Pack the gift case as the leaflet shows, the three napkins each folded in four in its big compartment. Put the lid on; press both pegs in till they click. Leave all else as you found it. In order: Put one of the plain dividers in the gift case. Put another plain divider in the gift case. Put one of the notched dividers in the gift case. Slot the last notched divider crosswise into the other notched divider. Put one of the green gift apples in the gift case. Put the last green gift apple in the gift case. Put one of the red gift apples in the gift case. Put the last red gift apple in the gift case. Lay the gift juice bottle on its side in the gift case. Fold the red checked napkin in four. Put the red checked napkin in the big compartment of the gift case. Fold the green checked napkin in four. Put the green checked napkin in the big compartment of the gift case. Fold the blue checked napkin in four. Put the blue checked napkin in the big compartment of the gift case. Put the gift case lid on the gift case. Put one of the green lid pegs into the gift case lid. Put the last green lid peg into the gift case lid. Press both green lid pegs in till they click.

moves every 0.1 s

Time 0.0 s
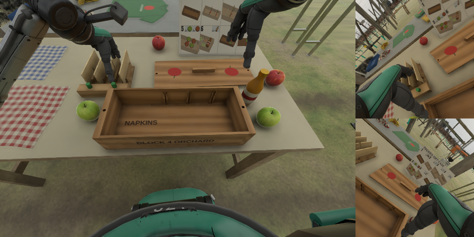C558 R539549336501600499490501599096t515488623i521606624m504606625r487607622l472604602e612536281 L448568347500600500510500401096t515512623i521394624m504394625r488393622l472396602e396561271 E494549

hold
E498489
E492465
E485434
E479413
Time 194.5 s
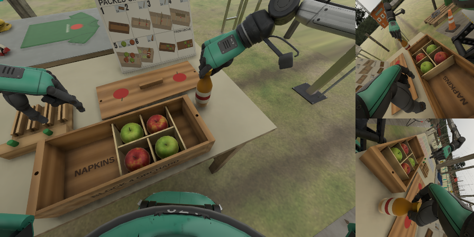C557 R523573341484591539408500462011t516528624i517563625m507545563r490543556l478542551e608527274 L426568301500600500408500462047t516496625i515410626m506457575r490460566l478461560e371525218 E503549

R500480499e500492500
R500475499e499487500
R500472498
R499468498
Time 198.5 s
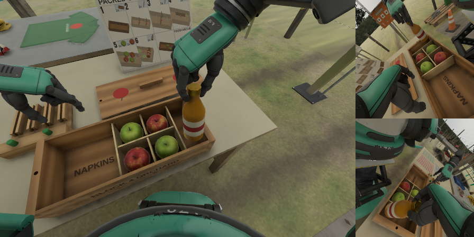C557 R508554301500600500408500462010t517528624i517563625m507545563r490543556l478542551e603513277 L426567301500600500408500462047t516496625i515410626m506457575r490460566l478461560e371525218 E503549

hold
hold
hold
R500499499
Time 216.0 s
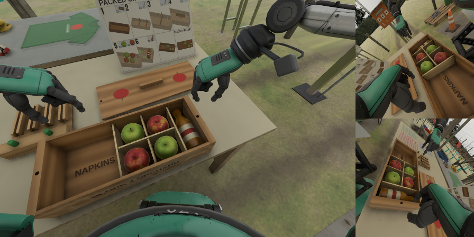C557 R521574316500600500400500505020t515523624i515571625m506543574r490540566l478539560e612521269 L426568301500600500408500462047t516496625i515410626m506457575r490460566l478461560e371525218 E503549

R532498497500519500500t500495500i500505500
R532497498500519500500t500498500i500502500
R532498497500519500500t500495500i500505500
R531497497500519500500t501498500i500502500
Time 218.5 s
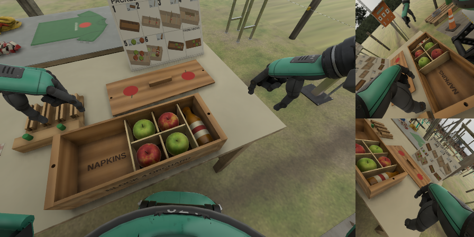C556 R558570314500600500433500574041t515509624i515585626m506543574r490540566l478539560e627527232 L425566301500600500408500461047t516496625i515410626m506457575r490460566l478461560e372524217 E503549

B486529510
B485532512
B484535513
B482538514
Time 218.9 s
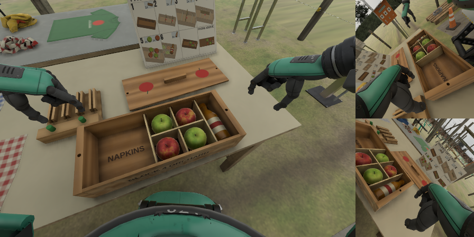C556 R556570314500600500433500574041t515509624i515585626m506543574r490540566l478539560e626528233 L424567301500600500408500460047t516496625i515410626m506457575r490460566l478461560e371525217 E503549

B481541515
B480543516
B479546517
B477547518
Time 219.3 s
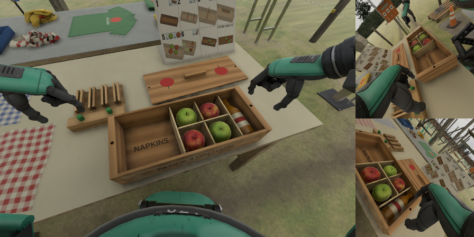C556 R557572314500600500433500574041t515509624i515585626m506543574r490540566l478539560e626529232 L424568301500600500408500461047t516496625i515410626m506457575r490460566l478461560e371526218 E503549

B476549519
B476550519
B476552519
B475553519
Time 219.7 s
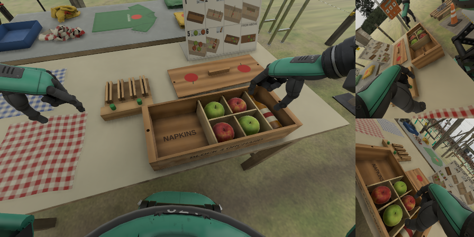C556 R557571315500600500432500573041t515509624i515585626m506543574r490540566l478539560e628529235 L425568300500600500409500459047t516496625i515410626m506457575r490460566l478461560e373526215 E503549

B475554519
B475554520
B475554520
B474553520
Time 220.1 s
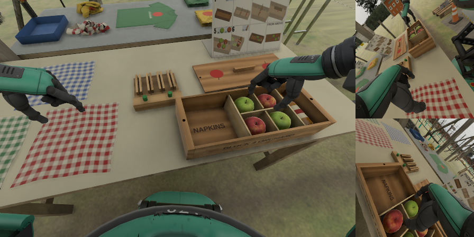C556 R557570318500600500433500574041t515509624i515585626m506543574r490540566l478539560e627527237 L425566304500600500408500460047t516496625i515410626m506457575r490460566l478461560e372524220 E503549

B474553520
B475552520
B476552519
B477551518
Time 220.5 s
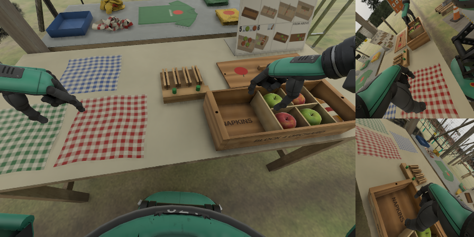C557 R558571312500600500432500573041t515509624i515585626m506543574r490540566l478539560e628529231 L425568297500600500409500460047t516496625i515410626m506457575r490460566l478461560e373526213 E503549

B477549518
B478547518
B478545517
B480543516
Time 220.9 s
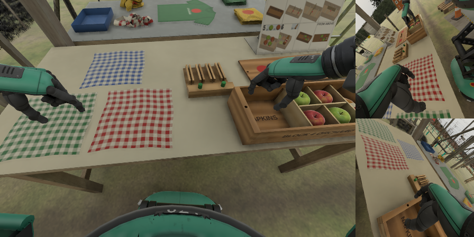C556 R556570314500600500433500574041t515509624i515585626m506543574r490540566l478539560e625528232 L424567301500600500408500461047t516496625i515410626m506457575r490460566l478461560e370525217 E503549

B481540514
B483537514
B484535513
B485532512
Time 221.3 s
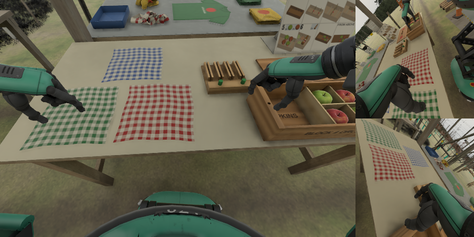C556 R558572312501600500434500575041t515509624i515585626m506543574r490540566l478539560e627530229 L425569299500600500408500461047t516496625i515410626m506457575r490460566l478461560e372526216 E503549

B486529510
B488525509
B490521508
B492518507
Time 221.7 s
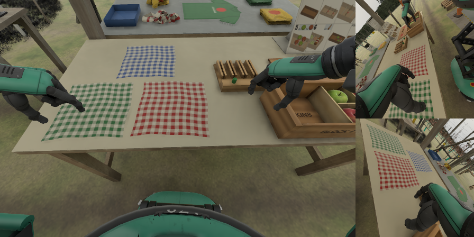C556 R561571314501600500433500574041t515509624i515585626m506543574r490540566l478539560e631529232 L429568301500600500408500461047t516496625i515410626m506457575r490460566l478461560e376526217 E503549

B494514505
B496511504
B497506502
hold
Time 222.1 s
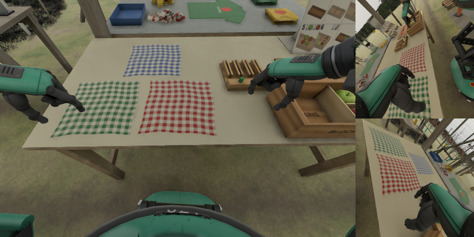C556 R558571313501600500434500575041t515509624i515585626m506543574r490540566l478539560e627529231 L425568301500600500408500462047t516496625i515410626m506457575r490460566l478461560e371526218 E503549

hold
hold
hold
hold
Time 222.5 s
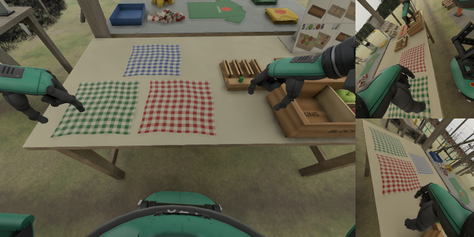C556 R558571313500600500434500575041t515509624i515585626m506543574r490540566l478539560e627529231 L426568302500600500408500462047t516496625i515410626m506457575r490460566l478461560e371526218 E503549

hold
hold
hold
Lt499501500
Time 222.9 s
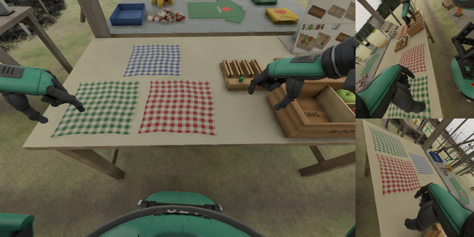C556 R558571313500600500434500575041t515509624i515585626m506543574r490540566l478539560e627529231 L426568302500600500408500462047t516496625i515410626m506457575r490460566l478461560e371526218 E503549

Lt499502500i500497500m500500504r500500501
Lt500507500i502492500m499495522r500502512l501501504
Lt500512499i504487499m498472543r498491538l501500525
Lt500513498i505488498m498448542r497460553l497476545
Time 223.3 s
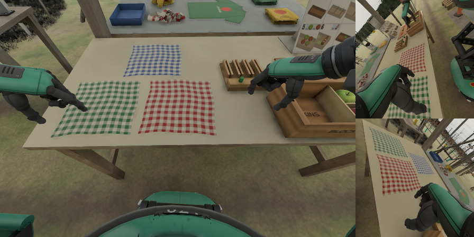C556 R558571313500600500434500575041t515509624i515585626m506543574r490540566l478539560e627529231 L426568302500600500408500462062t515504625i517402626m505450601r490462583l480464569e371526218 E503549

Lm499446525r496435539l492441538
Lm500464506r499451516l492438515
Li501499500r501473500l497464497
Lr501489498l500488495
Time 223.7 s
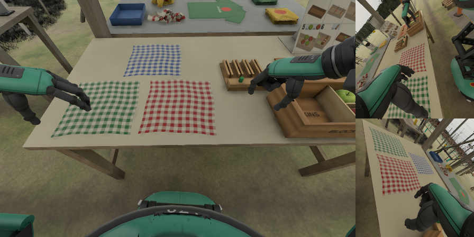C556 R558571313500600500434500575041t515509624i515585626m506543574r490540566l478539560e627529231 L426568302500600500408500462096t515512623i521394624m504395625r487400623l472401605e371526218 E503549

Ll500495497
Rt500497500i501504500m500500504r500500501 Ll500496498
Rt500491501i502510501m499505522r500498512l501499504 Ll500498499
Rt500485500i504515500m498527543r499509538l501501526 Ll500499500
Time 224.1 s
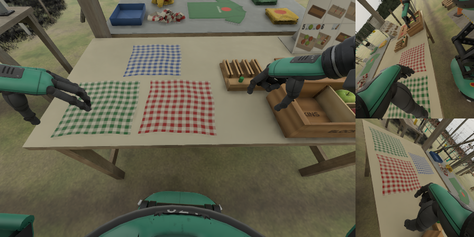C556 R558571313500600500434500575047t515505625i516590626m506543583r490539570l479538561e627529231 L426568302500600500408500462096t515512623i521394624m504394625r488393622l472396602e371526218 E503549

Rt500484498i505515498m498552543r497544553l497524546
Rt500489498i504510498m499554525r498561540l492560537
Rm500533506r499550515l493561514
Rm500516500r500527499l496536497
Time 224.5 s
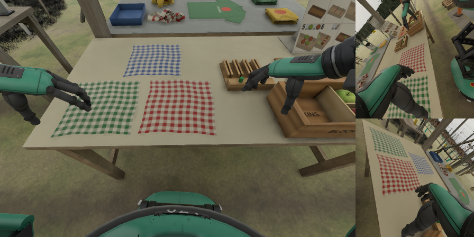C556 R558571313500600500434500575096t515488623i521606624m504600626r488595624l472590608e627529231 L426568302500600500408500462096t515512623i521394624m504394625r488393622l472397603e371526218 E503549

Rr500512498l500512495
Rl500505497
hold
hold
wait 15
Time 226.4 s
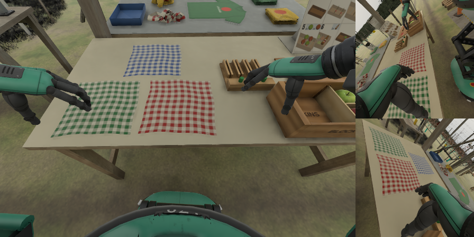C556 R558571313500600500434500575096t515488623i521606624m504606626r487607622l472603603e627529231 L426568302500600500408500462096t515512623i521394624m504394625r488393622l472397603e371526218 E503549

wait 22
Rt500502501i500498501m500498500r500498500l500499500 Lt500496501i500503501m500504500r500502500l500502501
R499501501500501500500l500499500 L502501502500498500500t500498501i500502501m500502500l500501500
R497502503500502500500t500504501i500498501m500498500l500499501 L505503505500496500500t500497501i500503501m500503500r500504500l500501501
R494505506500504500500t500502501i500497501r500497500 L510506509500493500500
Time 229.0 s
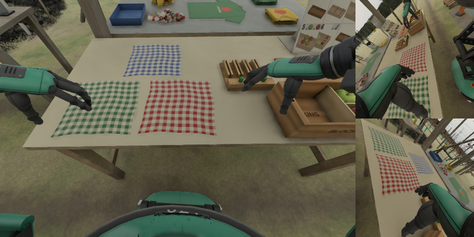C556 R558572314500600500435500576096t515491624i521604625m504605625r488605622l473600605e627529231 L427568302500600500409500459096t515510624i521397625m504397625r488396622l473400605e371526219 E503549

R492508509500507500500t500508502i500492502m500496500r500495500l499500500 L514509514500490500500t500496501i500504501m500504501l499500500
R489511512500509500500t500503500i500497500m500496500r500497500 L518512518500486500500t500494502m500502501r500502500
R487512514500510500500t500504500i500500499m500495500r500496500l500498501 L521514521500484500500t500497500i500502500m500502500l500499500
R486513516500511500500i500504498m500496500 L522515522501483500500t500498500m500500499r500504500l501502501
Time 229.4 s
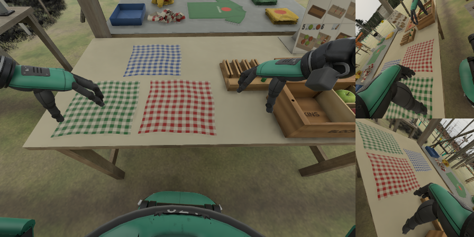C556 R554576318501600500444501583088t515495624i521595627m504600625r488600622l472599605e626528238 L433573309500600499417499444089t515504625i521401626m504400626r488399622l472399604e370526226 E503549

R485514516501512501500i500504498m500495500r500496500 L523515523501483500500t500495501i500502501m500501500r500505500l501504502
R485514516501512501500t500500499i500504498m500496500r500497500l500499501 L523515523501483500500t500498500i500503500m500504500l500502501
R485514516501512500500t500501499i500501498m500495500r500496500 L523516523500483500500t500498500i500502500m500502500r500504500l500503501
R486514517500512500500t500503500i500509498r500496500l500497501 L523516523501482500500t500494500i500503500m500502500l500502501
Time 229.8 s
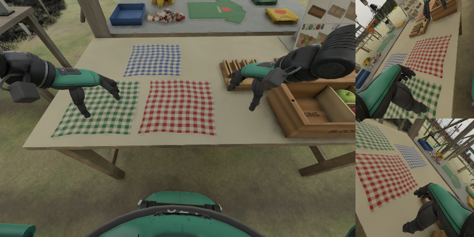C556 R548581325500600500458500591083t515497625i521596627m504594625r488595622l472597606e623527248 L442579318500600499432499426083t515501625i521404626m504403625r488404622l472404607e370529238 E503549

R485514516500512500500t500504500m500495500r500496500l500495502 L523516523501482500500t500500499i500500499m500504500r500504500l500503501
R485514516500512500500t500504500r500496500 L523515522501482500500t500499499i500502499m500505500r500503500
R485513516501512500500t500504500m500495500r500496500l500497501 L523515523500483500500t500499499i500504499m500505500r500505500l500503501
R486513516501512501500t500504500m500497500r500496500e485499527 L523515523500483501500t500496500i500505500m500505500
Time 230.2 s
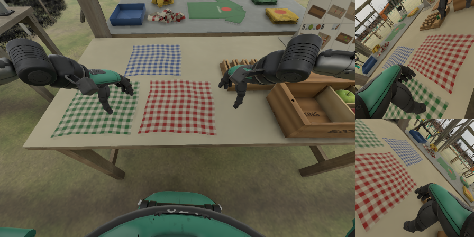C556 R542587331500600500474500597078t515503625i521602625m504589625r488590622l473589609e619527260 L452585327500600499452500412076t515498624i521407625m504408625r488409622l473408608e373534253 E503549

R486514516501512501500t500504500m500497500r500496500l500499500 L522516523501483501500t500495500i500506500m500505500r500504500l500504501
R486514516500512500500t500504500m500498500 L522516522501482500500t500498500i500501500m500501500l500503501e520515539
R485514515500512500500t500501500i500501500m500499500r500503500l499505498 L522515522501482500500t500495500i500503500m500501500r500502500e522514538
R486514514500511500500t500506500i500497501m500498500r500503500l499506498 L522515522501483500500t500498500i500503500m500502500e524514536
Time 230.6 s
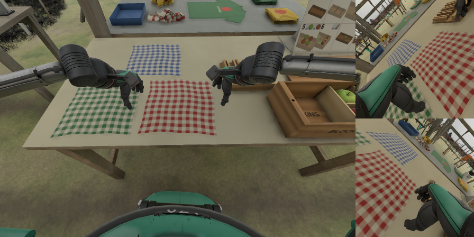C556 R537593338500600500490500600073t515507625i521602625m504586625r488587622l473586610e612527271 L461592337500600500475500403068t515494624i521411625m504411625r488413622l472411609e380540269 E503549

R488516512500509500500t500501500i501500500m500499500r500499500l499503499 L520517520500485501500t500496500m500502500
R490516510501507500500i500495500l499501500 L517518517500488501500t500490500i500506500m500504500
R492516508501505500500t500499500i500492500 L513518514501491500500t499500500i500501500m500502500
R494514506500504500500 L509516509501494500500t500503500m500501500
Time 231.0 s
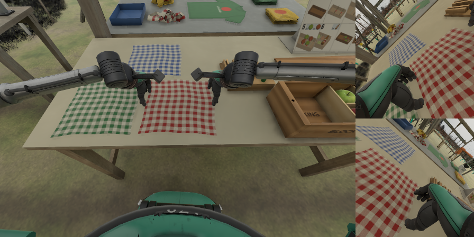C556 R532600342500600500501500600067t515508625i521595627m504585625r488586622l472587610e606530278 L468599344500600500492500400056t515487625i521417625m504415625r488413622l473412609e389546279 E503549

R496512503i500496498 L506514506500496500500
R497509502500501500500i500494499 L503511503
R498505501t500506500i500501500m500499500 L502507502500499500500
R499502501t501515499i500498501m500496500
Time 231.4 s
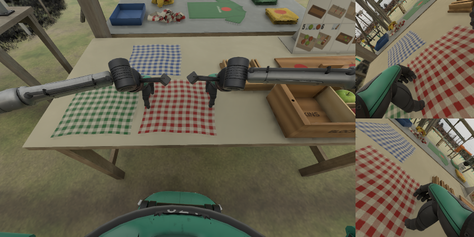C556 R531603344500600500503500600063t515510625i521589626m504585625r488586622l472588610e603532280 L469604346500600499496499400062t515492624i521415625m504415625r488413622l473412609e392549282 E503549

Rt500499500i500497500m500501500
Ri500498499 L500500499
Ri500499499
Ri500498500
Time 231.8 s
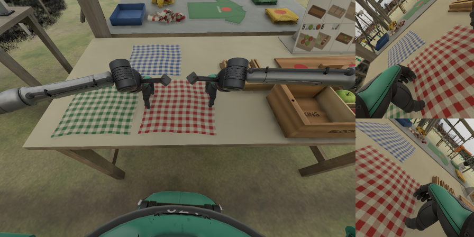C556 R531604344500600500503500600062t515510625i521588625m504586625r488586622l472588610e603532280 L470604346500600500496500400062t515492624i521415625m504415625r488413622l473412609e392549282 E503549

R500500499 L500500500
R500501499 L500501500
R500503499 L500503500
R500505500500501500500 L501505501
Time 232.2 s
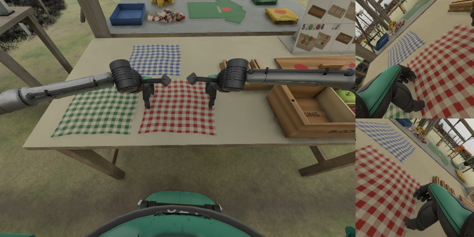C556 R531604343500600500503500600062t515509625i521585626m504586625r488586622l472588610e603533280 L469604346500600500496500400062t515492624i521415625m504415625r488413622l473412609e392549282 E503549

R500506500 L501506501
R500507499 L501507501501500500500
R500506499 L501506501
R500504499 L501504501
